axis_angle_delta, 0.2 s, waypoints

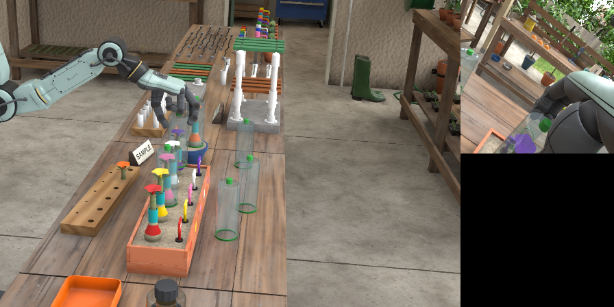R 635 158 226, 23 9 -97, 94 23 25, 52, tips 20 20 149, 31 90 150, 8 90 150, -13 51 68. Base. Camera 1182 -1465 817, -22 90 -37, 97 25 5

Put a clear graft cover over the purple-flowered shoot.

position: -0.1 -0.1 -2.7; rotation: 0.13 -0.98 -0.16 0.2; gripper: 3.7; thumb: 0.1 1.2 -0.1; index: 0.0 -0.6 -0.1; middle: 0.0 -0.5 -0.1; ring: 0.0 -0.1 0.0
base: 0.0 0.0 0.0
